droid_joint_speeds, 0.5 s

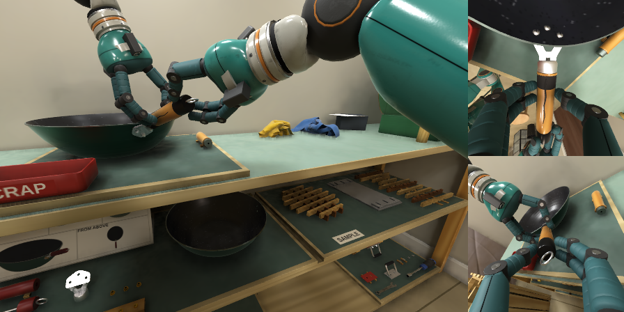R joints 76 10 -41 105 47 -54 127, 430 265 934, 16 93 -33, 76 -33 -56, 26, tips 0 -21 146, 12 21 147, -12 21 147. L joints 137 114 -111 117 -65 65 15, 445 357 910, 19 -34 -92, 97 -10 24, 26, tips 0 21 146, 12 -21 147, -12 -21 147. Torso joints 374. Base. Camera 177 43 942, 85 44 -30, 46 -89 0

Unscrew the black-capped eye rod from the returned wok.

[0.01, 0.00, -0.01, 0.00, 0.00, 0.00, -0.02, 1.00, 0.000, 0.036, -0.018, 0.000, -0.033, -0.012, 0.000, -0.034, -0.012, 0.00, 0.00, 0.00, 0.00, 0.00, 0.00, 0.00, 0.95, 0.000, -0.071, -0.047, 0.000, 0.057, -0.028, 0.000, 0.057, -0.028, 0.000, 0.000, 0.000, 0.000]
